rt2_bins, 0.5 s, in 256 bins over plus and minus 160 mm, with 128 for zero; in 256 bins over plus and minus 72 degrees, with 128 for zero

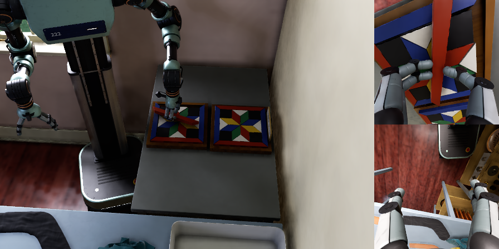R 261 -243 170, 0 0 -100, 0 100 0, 126, tips 0 -75 146, 12 74 147, -12 74 147. L 234 345 61, 0 0 -100, -78 62 0, 18, tips 0 20 130, 12 -15 131, -12 -15 131. Base. Camera 1434 125 1402, -64 15 -75, 24 97 -1

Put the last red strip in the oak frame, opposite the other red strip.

0 128 128 128 128 128 128 0 128 128 128 128 128 128 128 128 128 68 162 124 128 129 160 249 128 127 127 128 128 128 128 128 128 128 128 128
